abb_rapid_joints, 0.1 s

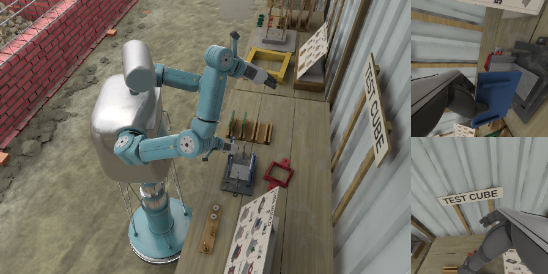R joints 117 21 -43 71 68 -106 96, 515 -115 760, 24 72 -65, 85 -48 -22, 96, tips 15 -12 123, 21 106 124, 4 106 125. L joints 84 -2 -115 93 39 -100 76, 451 35 187, 15 62 -77, -97 24 0, 0, tips 17 -36 124, 16 -56 125, 7 -45 63. Torso joints 439. Base. Camera 346 -1014 1421, -2 68 -73, 100 0 -2
T_ROB_R: MoveAbsJ [116.9,21.0,-42.6,71.0,68.1,-105.9,95.9], vmax, fine, tool0;
T_ROB_R: g_MoveTo 96.0;
T_ROB_R: Set_thumb [15.0,-12.0,123.1];
T_ROB_R: Set_index [21.2,105.6,124.3];
T_ROB_R: Set_middle [4.0,106.3,125.3];
T_ROB_L: MoveAbsJ [84.3,-1.9,-114.8,92.8,38.7,-99.6,76.1], vmax, fine, tool0;
T_ROB_L: g_MoveTo 0.0;
T_ROB_L: Set_thumb [16.8,-36.1,124.1];
T_ROB_L: Set_index [16.0,-56.4,125.4];
T_ROB_L: Set_middle [6.8,-45.4,62.6];
Set_torso [439.0];
Set_base [0.0,0.0,0.0];

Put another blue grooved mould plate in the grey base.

T_ROB_R: MoveAbsJ [116.9,21.0,-42.6,71.1,68.1,-106.0,96.0], vmax, fine, tool0;
T_ROB_L: MoveAbsJ [76.3,-2.6,-113.4,88.1,30.7,-99.8,74.1], vmax, fine, tool0;
T_ROB_L: Set_thumb [18.3,-65.9,110.1];
T_ROB_L: Set_index [22.3,-27.5,110.6];
T_ROB_L: Set_middle [6.8,-44.9,62.8];
Set_base [0.1,0.0,0.0];
